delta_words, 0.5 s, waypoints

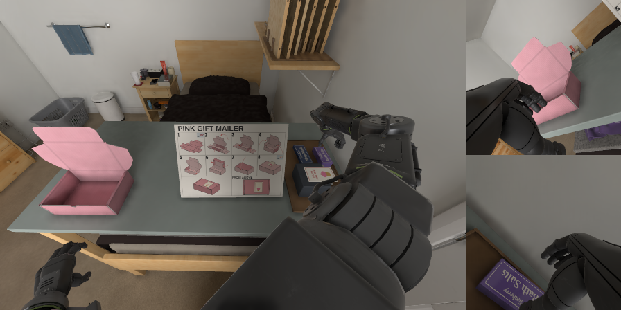R 443 547 592, 0 100 -1, 100 0 6, 65, tips 13 1 104, 18 79 105, 3 78 105, -10 79 102, -23 79 90. L -373 498 109, -21 88 42, 40 47 -79, 55, tips 13 -6 105, 18 -73 105, 4 -73 105, -10 -74 102, -23 -75 92. Base. Head -42 46. Camera 1445, 0 72 69, 100 0 0

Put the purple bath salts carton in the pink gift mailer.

R left 4 down 72 away 2 tipaway 0 open 1t500500500i500500500m500501500r500500500l500502499 L right 0 close 1t500500500i500500500m500500500r500500500l500500500 B500500500 E500500
